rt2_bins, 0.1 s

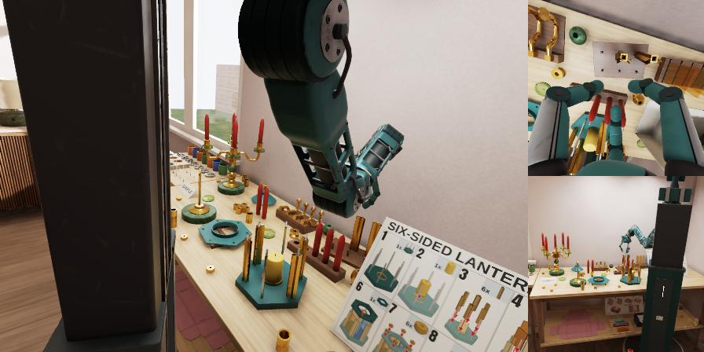R 468 362 202, 8 6 -99, 16 -99 -5, 42, tips 0 -29 152, 25 14 152, -26 15 152. Base. Camera -32 -346 544, 24 91 -33, 97 -23 9

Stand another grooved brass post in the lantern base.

0 138 131 122 130 127 125 182 128 128 128 128 128 128 128 128 128 128 128 128
